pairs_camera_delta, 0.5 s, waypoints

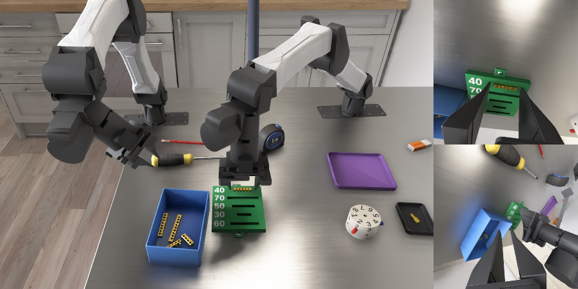R -133 31 721, 65 56 51, 57 -81 16, 18. L 60 92 799, 2 90 43, 100 -1 -3, 54. Camera 595, -1 -78 -62

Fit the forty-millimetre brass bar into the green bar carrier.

R: position x=+0 y=+0 z=+0 rotation rx=+0.1 ry=+0.1 rz=+0.0 | L: position x=+17 y=-56 z=-23 rotation rx=-0.8 ry=-0.4 rz=+0.8 grip=-1
